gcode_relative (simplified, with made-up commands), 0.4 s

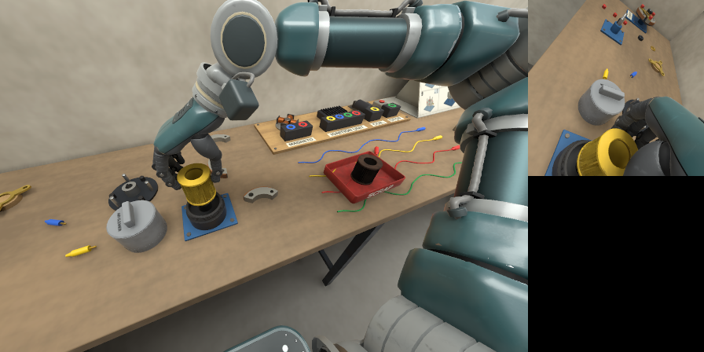R 384 7 118, 0 0 -100, 17 98 0, 50, tips 15 15 124, 21 80 125, 4 79 125, -12 73 122, -27 75 109. Base. Head -20 45. Camera 129 -29 352, 66 -24 -71, -34 -94 0

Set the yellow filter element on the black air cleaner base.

G91 G1 X-1.3 Y1.1 Z-4.0 A0.2 B0.4 C0.5 S34.8
